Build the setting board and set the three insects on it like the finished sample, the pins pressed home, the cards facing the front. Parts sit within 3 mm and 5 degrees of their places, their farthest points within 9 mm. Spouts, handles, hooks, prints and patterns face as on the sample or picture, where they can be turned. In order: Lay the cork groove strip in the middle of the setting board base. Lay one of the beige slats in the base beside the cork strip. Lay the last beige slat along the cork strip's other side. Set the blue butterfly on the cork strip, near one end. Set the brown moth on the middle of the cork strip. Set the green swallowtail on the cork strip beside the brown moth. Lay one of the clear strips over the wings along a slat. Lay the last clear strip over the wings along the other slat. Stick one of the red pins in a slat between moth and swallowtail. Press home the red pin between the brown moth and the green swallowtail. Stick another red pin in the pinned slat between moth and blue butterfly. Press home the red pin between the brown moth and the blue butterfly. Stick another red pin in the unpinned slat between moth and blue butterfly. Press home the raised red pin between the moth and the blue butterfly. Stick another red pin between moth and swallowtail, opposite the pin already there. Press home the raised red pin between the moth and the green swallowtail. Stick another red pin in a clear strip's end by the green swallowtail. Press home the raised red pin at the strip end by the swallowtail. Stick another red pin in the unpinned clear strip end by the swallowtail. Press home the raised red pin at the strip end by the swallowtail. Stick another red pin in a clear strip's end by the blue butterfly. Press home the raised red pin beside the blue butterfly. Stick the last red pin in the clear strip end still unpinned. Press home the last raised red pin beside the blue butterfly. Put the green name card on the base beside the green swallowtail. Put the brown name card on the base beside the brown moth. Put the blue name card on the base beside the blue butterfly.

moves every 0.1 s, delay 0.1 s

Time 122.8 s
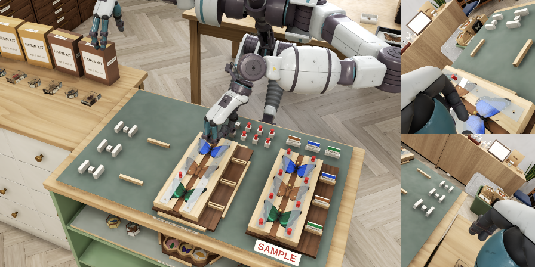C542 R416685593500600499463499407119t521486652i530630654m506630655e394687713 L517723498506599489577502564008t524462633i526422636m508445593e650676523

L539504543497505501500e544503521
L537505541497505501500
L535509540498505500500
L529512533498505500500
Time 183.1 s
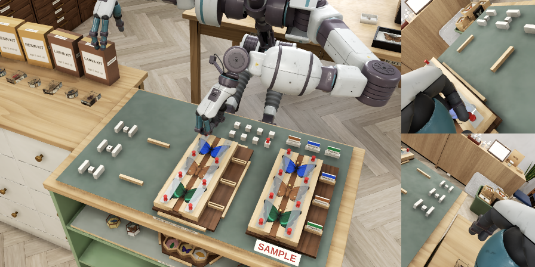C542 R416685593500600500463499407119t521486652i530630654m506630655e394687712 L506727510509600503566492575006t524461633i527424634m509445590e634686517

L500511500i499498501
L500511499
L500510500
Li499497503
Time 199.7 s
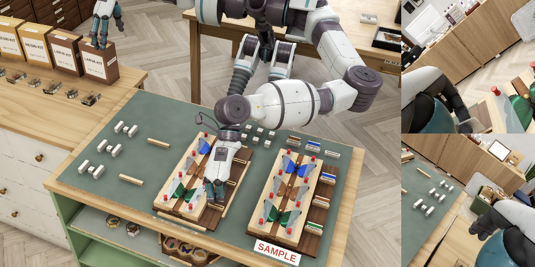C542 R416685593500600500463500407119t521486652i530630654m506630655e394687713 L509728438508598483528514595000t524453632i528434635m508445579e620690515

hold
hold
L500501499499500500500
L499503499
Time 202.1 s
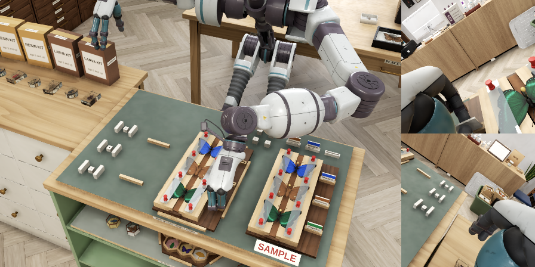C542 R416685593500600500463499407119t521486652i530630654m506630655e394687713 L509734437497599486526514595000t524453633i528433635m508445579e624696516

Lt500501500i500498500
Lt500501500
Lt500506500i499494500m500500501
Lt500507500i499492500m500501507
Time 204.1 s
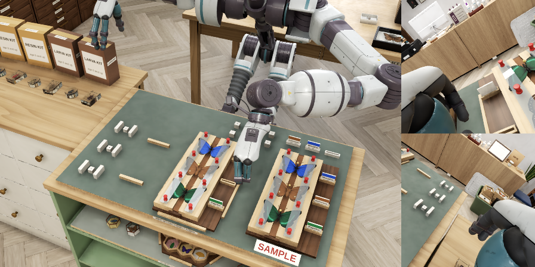C542 R416685593500600499463499407119t521486652i530630654m506630655e394687713 L531725459496599486526514595005t524460633i527423635m508446593e651692523

L538500539e544498521
L538500539e542498522
L538500539e542497524
L539501539e541497526
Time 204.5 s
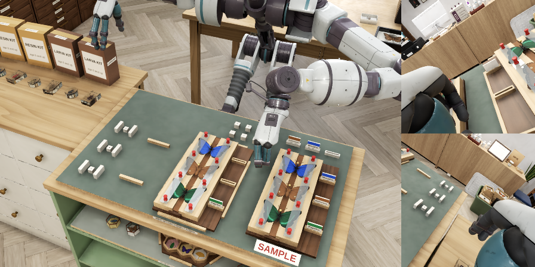C542 R416685593500600500463499407119t521486652i530630654m506630655e394687713 L547725475496599486526514595005t524460633i527423635m508446593e669691532

L538501539e540496528
L538502540e539496530
L538503539e540495533
L538505538502500500500
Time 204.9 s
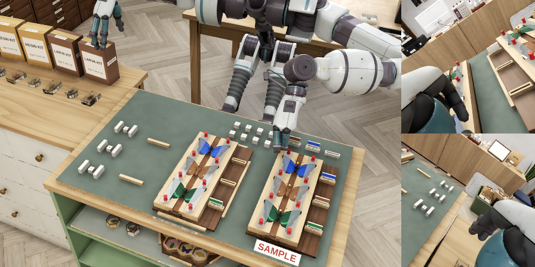C542 R416685593500600500463499407119t521486652i530630654m506630655e394687713 L562726491497599486526514595005t524460633i527423635m508446593e685689544

L534508535
L529511529
L521514521
L513516513
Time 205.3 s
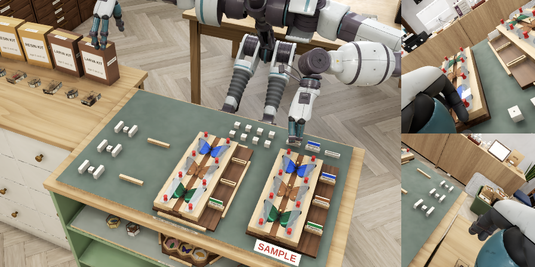C542 R416685593500600499463499407119t521486652i530630654m506630655e394687713 L574729503496599487526513596005t524460633i527423635m508446593e698689557

L506517506
L502515502
L500511501
hold
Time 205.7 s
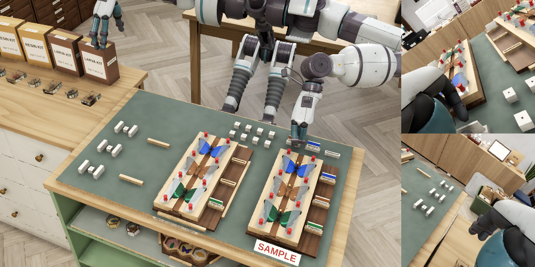C542 R416685592500600500463499407119t521486652i530630654m506630655e394687713 L576736505496599488526513596005t524460633i527423635m508446593e699690559

L500501500
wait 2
Lt500496500i500503501
Lt500495500i500504501
Lt500495500i500505500
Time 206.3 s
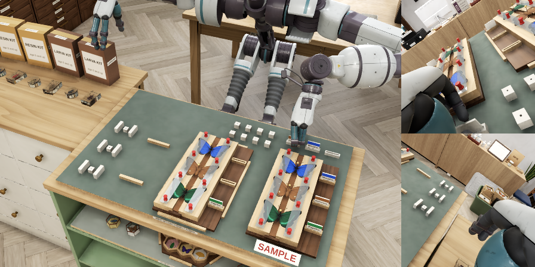C542 R416685593500600500463499407119t521486652i530630654m506630655e394687713 L576736505497599488526513596003t524459634i527424636m508446593e699690559

Lt500496500i501506500
Lt500497500i501506500
Lt500497500i501505500
Lt500496500i500505500
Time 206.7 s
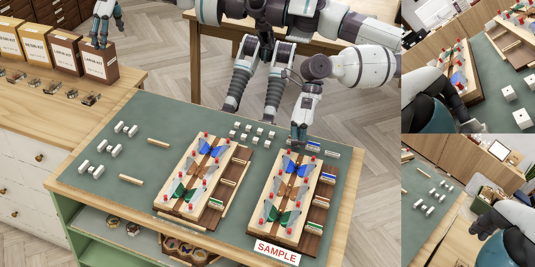C542 R416685593500600500463499407119t521486652i530630654m506630655e394687713 L576736505497599488526513596000t524454634i527431636m508446593e699690559

Lt500499500i500501500
Lt500499498i500502498m500500499
Lt501497497i501504497m500500497
Lt501495497i501505497m500501496
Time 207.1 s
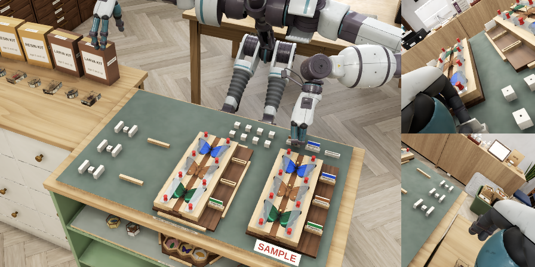C542 R416685593500600500463499407119t521486652i530630654m506630655e394687713 L576736505497599488526513596000t524453633i527433636m508446593e699690559

Lt501496498m500500496
L500497500t501495498i501505498m500500496
L500490500m500500496
L498484498m500500496
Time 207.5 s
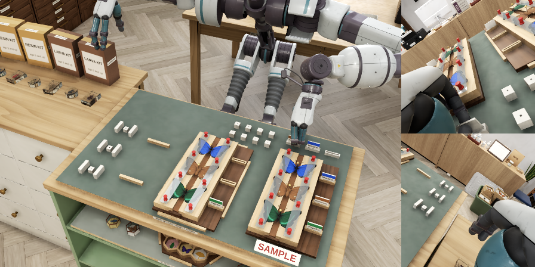C542 R416685593500600500463499407119t521486652i530630654m506630655e394687713 L576735505497599488526513596000t524453633i528434635m509446587e699690559

L493481495m500500496
L486482489499500499500e483496481
L478485483499500498500m500500496e475497472
L470488476499500497500
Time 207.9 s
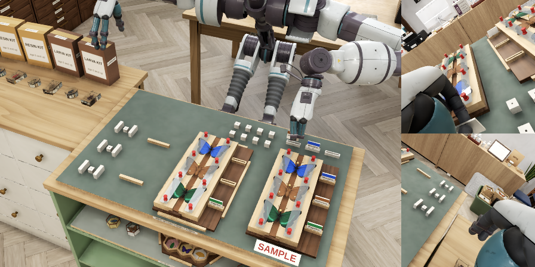C542 R416685593499600500463499407119t521486652i530630654m506630655e394687713 L572728502497599487526513596000t524453633i528434635m509446583e694688553

L462491470499500497500
L456493466m500499498
L454496464498500498500e451502461
L454498464498500498500e451501465
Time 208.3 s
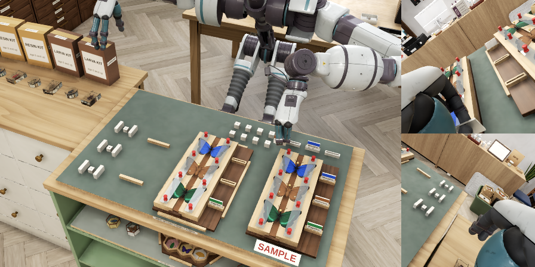C542 R416685592499600500463500407119t521486652i530630654m506630655e394687713 L557724490500599487527513596000t524453633i528434635m509445580e675690536

L454499463498500498500e449501468
L454501464498500498500e451502472
L454502463498500498500e451501475
L456502464498500498500e451501478
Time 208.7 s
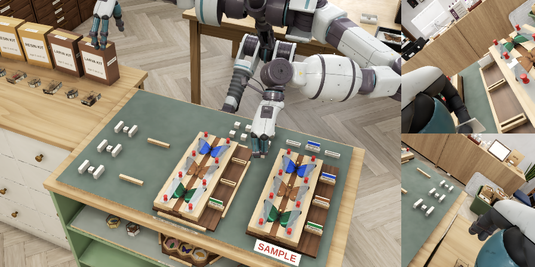C542 R416685593499600500463500407119t521486652i530630654m506630655e394687713 L538724475504599485527513595000t524453633i528434635m509445579e654690524

L459503467498500499500e455501482
L466505473498500499500
L474505480498500499500
L484507487498500499500
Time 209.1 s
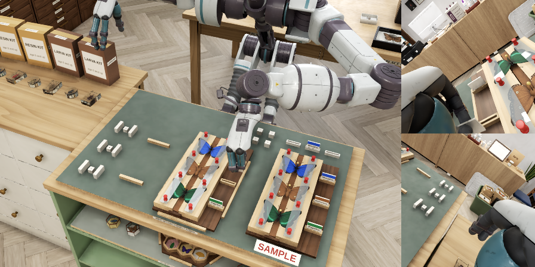C542 R416685592499600500463500407119t521486652i530630654m506630655e394687713 L522725463507599484527513595000t524453633i528434635m509445579e638691518

L493510493
L499509498
hold
hold
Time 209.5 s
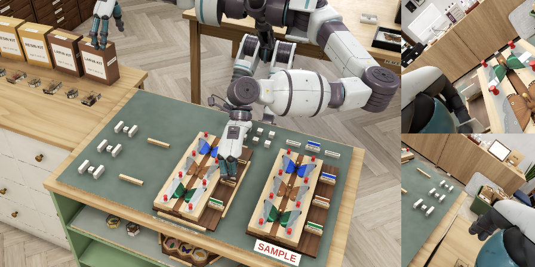C542 R416685593500600500463500407119t521486652i530630654m506630655e394687713 L519728460507598483528514595000t524453633i528434635m509445579e636692518

L500500500
hold
L499501499
L498503498500501500500
L498504498
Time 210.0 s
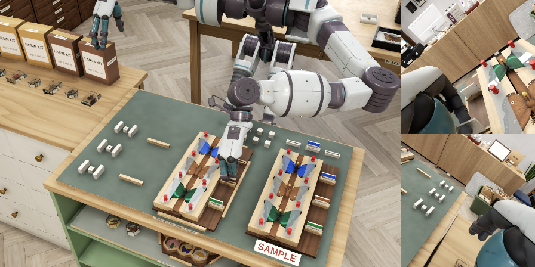C542 R416685593500600500463499407119t521486652i530630654m506630655e394687713 L519729460507598483528515595000t524453633i528434635m509445579e636693518

L499504498
L500503499
L501504500
L500504501
